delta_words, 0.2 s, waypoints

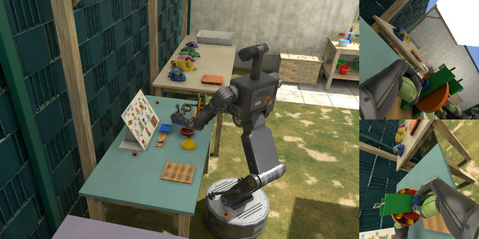R 249 1168 2140, -99 3 14, 14 50 85, 15, tips 15 31 124, 25 61 126, 6 60 125, -10 42 58, -22 41 52. L 146 1171 2153, 95 -4 30, 30 6 -95, 0, tips 21 -44 80, 17 -47 124, 6 -44 75, -10 -40 67, -22 -38 60. Base. Camera 1282, 1 52 86, 100 -2 0

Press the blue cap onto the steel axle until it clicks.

R close 1t500499500i500501500m500501500r500499500l501499501 L right 0t500500500i499500500m500500501r500500500l500500501 B500500500
